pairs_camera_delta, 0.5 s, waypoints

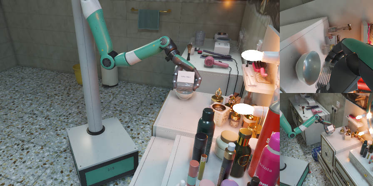R 236 -35 1136, -15 95 -26, 98 10 -19, 79, tips 22 8 153, 30 108 154, 6 109 154. Camera 577, 0 -88 -47

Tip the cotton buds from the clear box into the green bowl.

position x=+1 y=-1 z=+12 rotation rx=-16.7 ry=-1.5 rz=+4.2 grip=-15 thumb thumb_x=+1 thumb_y=+13 thumb_z=+0 index index_x=+0 index_y=-9 index_z=+0 middle middle_x=+0 middle_y=-5 middle_z=+0
